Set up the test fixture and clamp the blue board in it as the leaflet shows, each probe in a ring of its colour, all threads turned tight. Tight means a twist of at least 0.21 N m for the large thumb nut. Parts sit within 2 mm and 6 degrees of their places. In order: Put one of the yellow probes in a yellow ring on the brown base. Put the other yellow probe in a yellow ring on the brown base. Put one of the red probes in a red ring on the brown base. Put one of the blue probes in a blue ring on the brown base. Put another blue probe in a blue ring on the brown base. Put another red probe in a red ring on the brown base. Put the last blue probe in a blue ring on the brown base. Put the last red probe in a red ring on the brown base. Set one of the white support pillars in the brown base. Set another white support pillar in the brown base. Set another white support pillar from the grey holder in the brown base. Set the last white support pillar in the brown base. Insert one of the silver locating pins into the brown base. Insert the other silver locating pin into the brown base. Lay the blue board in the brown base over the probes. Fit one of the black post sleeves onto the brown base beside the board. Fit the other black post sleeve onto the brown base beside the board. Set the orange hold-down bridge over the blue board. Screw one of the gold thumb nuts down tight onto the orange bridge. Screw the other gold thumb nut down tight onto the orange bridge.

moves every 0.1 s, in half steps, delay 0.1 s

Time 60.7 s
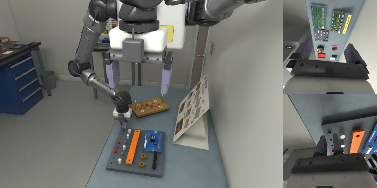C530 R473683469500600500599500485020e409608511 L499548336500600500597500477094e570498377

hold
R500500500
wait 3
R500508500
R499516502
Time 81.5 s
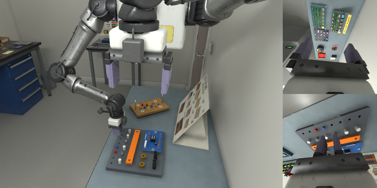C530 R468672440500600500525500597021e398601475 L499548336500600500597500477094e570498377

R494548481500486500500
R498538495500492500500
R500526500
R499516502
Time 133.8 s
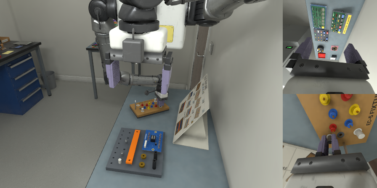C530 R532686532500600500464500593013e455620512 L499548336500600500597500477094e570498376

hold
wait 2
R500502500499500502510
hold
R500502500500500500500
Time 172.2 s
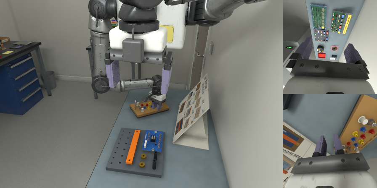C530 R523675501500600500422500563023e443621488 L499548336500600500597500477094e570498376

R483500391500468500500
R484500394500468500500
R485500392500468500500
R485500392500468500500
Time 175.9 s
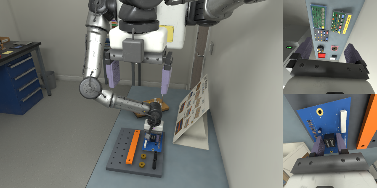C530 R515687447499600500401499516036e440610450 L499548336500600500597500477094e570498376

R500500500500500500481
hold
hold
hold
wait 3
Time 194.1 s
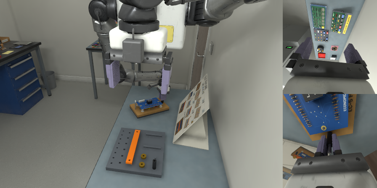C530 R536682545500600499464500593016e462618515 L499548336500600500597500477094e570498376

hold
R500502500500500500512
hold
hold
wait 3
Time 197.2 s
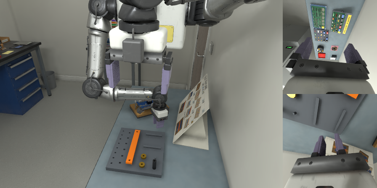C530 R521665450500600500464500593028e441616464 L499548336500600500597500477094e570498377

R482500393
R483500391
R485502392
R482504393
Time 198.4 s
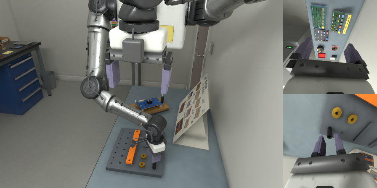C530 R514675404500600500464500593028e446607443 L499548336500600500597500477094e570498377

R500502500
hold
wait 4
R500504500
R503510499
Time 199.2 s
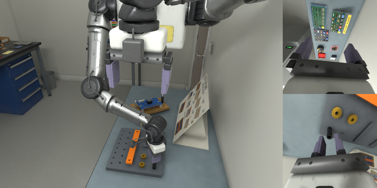C530 R514676404500600500464500593028e447607444 L499548336500600500597500477094e570498376

R503518499
R502522501
R499524502
R500522500
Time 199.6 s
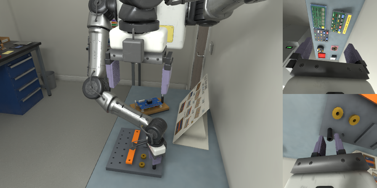C530 R515679404500600500464500593028e448607444 L499548336500600500597500477094e570498376

R500518500
R500514500
R500510500
R500506500
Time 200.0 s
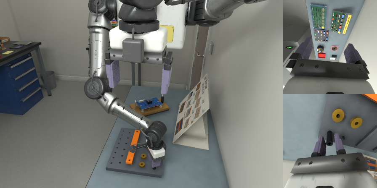C530 R514683404500600500464500593028e450608445 L499548336500600500597500477094e570498376

hold
R500502500
hold
hold
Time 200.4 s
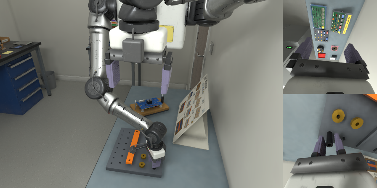C530 R514684404500600500464500593028e450608445 L499548336500600500597500477094e570498376

hold
R500500500500500500481
hold
hold
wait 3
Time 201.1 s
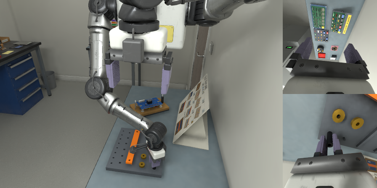C530 R515684404500600500464500593017e451608445 L499548336500600500597500477094e570498376

hold
hold
R500496500500500500493
R500486500
R500472500
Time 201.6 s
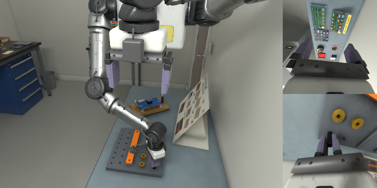C530 R515684404500600500464500593016e450608445 L499548336500600500597500477094e570498376

R498452504
R496434512
R491424534e453494500
R488422557
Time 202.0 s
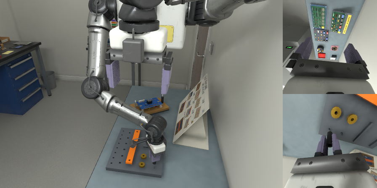C530 R514674405500600500464500593016e446607444 L499548336500600500597500477094e570498377

R482434581
R481450596
R480468602
R479478607
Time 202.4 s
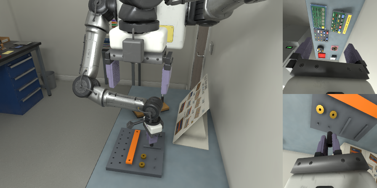C530 R511660420500600499464501593016e434608449 L499548336500600500597500477094e570498376

R478486609
R478492609
R478496610
R476500609
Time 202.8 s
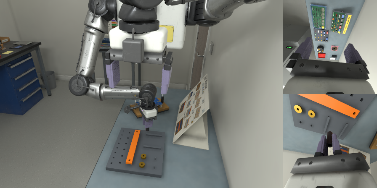C530 R506657442500600500464500593016e426611460 L499548336500600500597500477094e570498376

R477500608
R478500606
R479500607
R478502609
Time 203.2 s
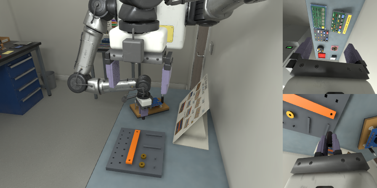C530 R502656462500600500464500593016e420613473 L499548336500600500597500477094e570498376

R478500609
R477500608
R478500606
R478500606
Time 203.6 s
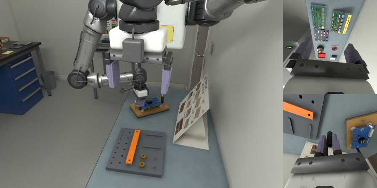C530 R496656488500600500464500593016e414613487 L499548336500600500597500477094e570498376

R477500608
R478500606e480488555
R481502592
R485504576
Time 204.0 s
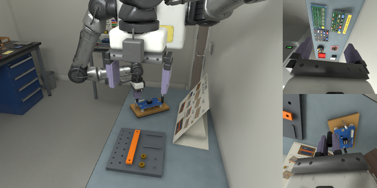C530 R491656511500600500464500593016e410610501 L499548336500600500597500477094e570498376

R489512555
R494520533
R498522512501500498500
R498516504
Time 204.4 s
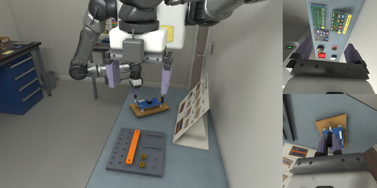C530 R489659523500600500464500593016e409609507 L499548336500600500597500477094e570498376

R498510499
R501506498
hold
hold
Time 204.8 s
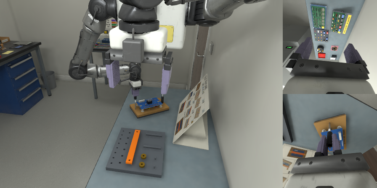C530 R488661523501600500464500593016e408609507 L499548336500600500597500477094e570498376

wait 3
R500502500
R498506499
R498508499
R498508499
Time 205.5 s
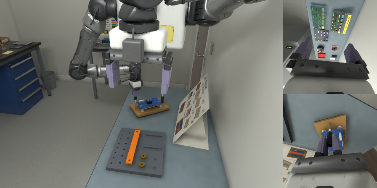C530 R488662523501600500464500593016e408609507 L499548336500600500597500477094e570498376

R500508500
R500508500
R500508500
R500508500
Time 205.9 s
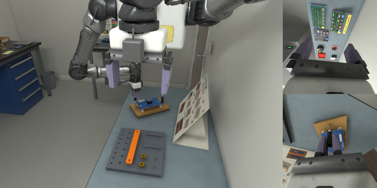C530 R488664523500600500464500593016e408609507 L499548336500600500597500477094e570498376

R501508498
hold
R500500500
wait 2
R500506500
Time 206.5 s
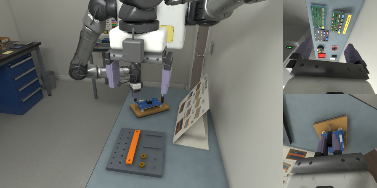C530 R488665523501600500464500593016e409609507 L499548336500600500597500477094e570498376

R500514500
R500524500
R500532500
R500540500
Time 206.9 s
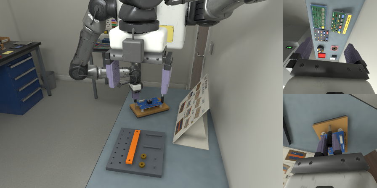C530 R488668523500600500464500593016e409609506 L499548336500600500597500477094e570498376

R500544500e510508490
R500542500
R498536499
R500528500
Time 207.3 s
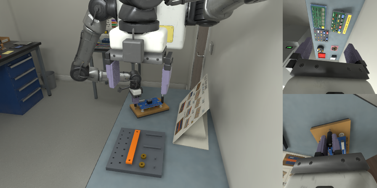C530 R488676523500600500464500593016e411611505 L499548336500600500597500477094e570498377

R498522499
R498514499
R497508501
hold
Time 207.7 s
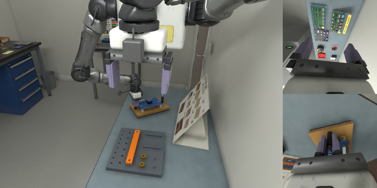C530 R488682523501600500464500593016e412611505 L499548336500600500597500477094e570498377

R498502499
hold
hold
hold
R498500499500500500524
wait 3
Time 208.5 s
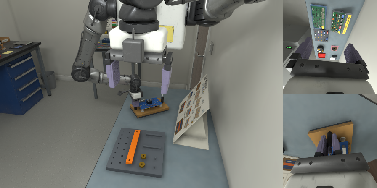C530 R488682523501600500464500593016e412611505 L499548336500600500597500477094e570498377

hold
R502500501
hold
hold
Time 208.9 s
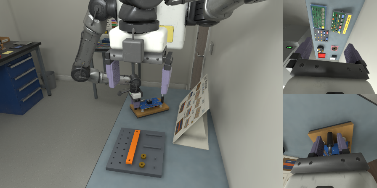C530 R488682523501600500464500593040e412611505 L499548336500600500597500477094e570498377

R500492500
R500478500
R500460500
R500440500
R501432480500492500500
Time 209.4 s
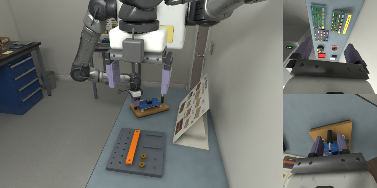C530 R488679523501600500464500593040e411610505 L499548336500600500597500477094e570498377

R500438445499480502500e489498456
R499458409499472502500e492502426
R500480389500466500500
R500494385500464500500
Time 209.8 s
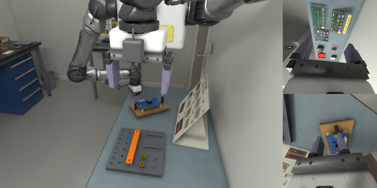C530 R488665513500600500453500588040e408610498 L499548336500600500597500477094e570498377

R500500385500464500500
R500502385500462500500
R500500385500460500500
R501500387500462500500
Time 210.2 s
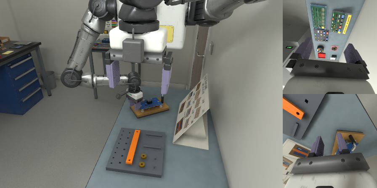C530 R488665489500600500431500573040e408608478 L499548336500600500597500477094e570498377

R499500386500462500500e505470401
R500502385498462499500
R500506385497462501500
R500516389500462500500
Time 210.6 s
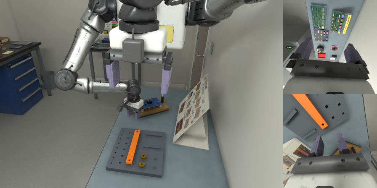C530 R489665464500600500414500550040e409602458 L499548336500600500597500477094e570498377

R499530391500464500500
R498542406500468500500
R500554432500474500500
R499556459500480500500
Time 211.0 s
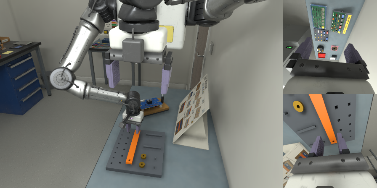C530 R489671442500600500403500526040e412596444 L499548336500600500597500477094e570498377

R499548481500486500500
R501536494
R501524498
R500514500
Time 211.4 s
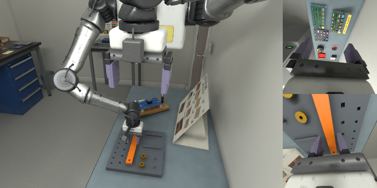C530 R489681436500600500401500516040e417597441 L499548336500600500597500477094e570498377

R499508502
hold
hold
hold
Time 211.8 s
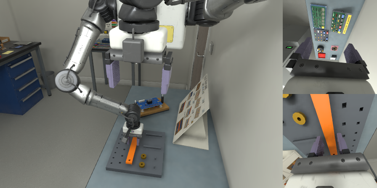C530 R489683436500600500401500516040e417598442 L499548336500600500597500477094e570498377

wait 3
R500506500500498500500
R501512498498498499500
R501518498
R500520500
R500520500
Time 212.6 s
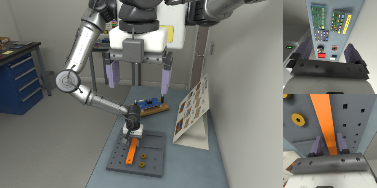C530 R489685436500600499401500515040e418598442 L499548336500600500597500477094e570498377

R500516500
R500510500
R500506500
hold
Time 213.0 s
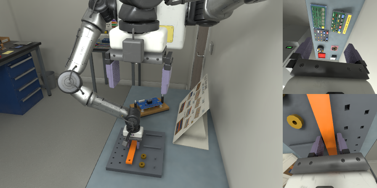C530 R489689436500600499401500515040e420599443 L499548336500600500597500477094e570498377

hold
hold
R500500500500500500481
hold
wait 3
